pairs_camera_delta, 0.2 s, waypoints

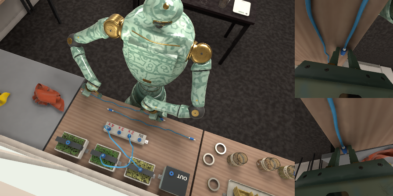R -452 -44 1329, -54 22 81, -32 84 -44, 26. L 94 143 1283, 42 55 73, 33 -84 44, 26. Base. Camera 1226, 7 -43 -90

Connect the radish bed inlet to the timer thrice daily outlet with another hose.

R: position x=+0 y=+1 z=+0 rotation rx=-0.1 ry=+0.1 rz=+0.0 grip=-26 | L: position x=+0 y=-1 z=+1 rotation rx=-0.1 ry=-0.4 rz=-0.3 grip=-26 | base forward=+0 left=+0 turn_left=+0.0
